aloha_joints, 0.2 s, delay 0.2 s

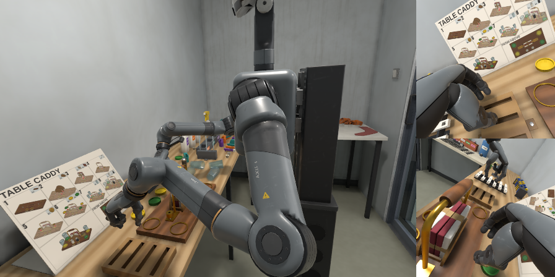R joints 31 38 -38 103 84 -73 -37, 482 -45 122, -20 9 -98, 7 99 8, 36, tips 17 21 124, 26 73 125, 6 73 125, -13 40 67. L joints -20 44 -11 137 17 -67 47, 434 275 141, 2 -15 -99, -99 -17 1, 36, tips 17 -20 124, 26 -73 125, 6 -73 125, -13 -40 67. Torso joints 738. Base. Camera 15 722 545, 30 -91 -27, -95 -29 -6
[-0.357, 0.765, -0.198, 2.386, 0.302, -1.176, 0.820, 0.38, 0.017, -0.020, 0.124, 0.026, -0.073, 0.125, 0.006, -0.073, 0.125, -0.013, -0.040, 0.067, 0.539, 0.672, -0.672, 1.790, 1.472, -1.280, -0.651, 0.37, 0.017, 0.021, 0.124, 0.026, 0.073, 0.125, 0.006, 0.073, 0.125, -0.013, 0.040, 0.067, 0.738, 0.000, 0.000, 0.000]

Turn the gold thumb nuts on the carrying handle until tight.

[-0.333, 0.517, -0.451, 2.339, -0.197, -1.270, 1.149, 0.38, 0.017, -0.020, 0.124, 0.026, -0.073, 0.125, 0.006, -0.073, 0.125, -0.013, -0.040, 0.067, 0.275, 0.841, -0.546, 1.983, 1.393, -1.112, -0.493, 0.37, 0.017, 0.021, 0.124, 0.026, 0.073, 0.125, 0.006, 0.073, 0.125, -0.013, 0.040, 0.066, 0.738, 0.000, 0.000, 0.000]
